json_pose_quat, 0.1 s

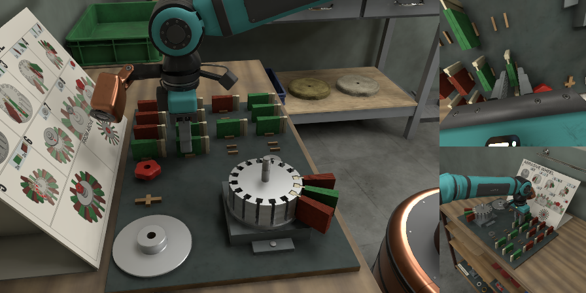R 833 56 44, 0 0 -100, -12 99 0, 22. Camera 755 647 441, 2 -82 -57, -100 -1 -1
{"arm": {"position": [0.833, 0.056, 0.044], "rotation": [0.001, -0.060, 0.998, 0.000], "gripper": 0.022}}

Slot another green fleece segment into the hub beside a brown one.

{"arm": {"position": [0.833, 0.055, 0.044], "gripper": 0.000}}
